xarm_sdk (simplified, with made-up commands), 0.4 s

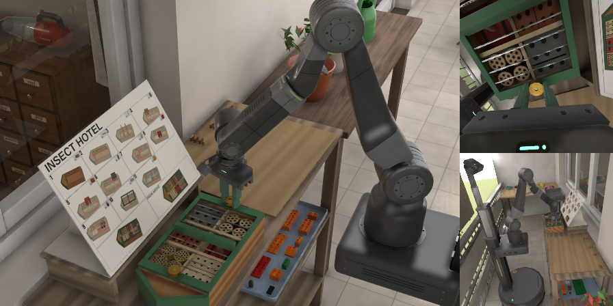R 456 127 941, 0 0 -100, 96 -29 0, 27. Base. Camera -94 1282 1995, 35 -74 -58, -90 -43 0
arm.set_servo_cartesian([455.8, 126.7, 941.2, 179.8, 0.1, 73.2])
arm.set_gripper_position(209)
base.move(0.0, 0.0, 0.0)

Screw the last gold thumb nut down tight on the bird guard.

arm.set_servo_cartesian([455.4, 127.5, 941.5, 179.8, 0.1, 41.3])
arm.set_gripper_position(148)
base.move(0.1, -0.1, 0.0)
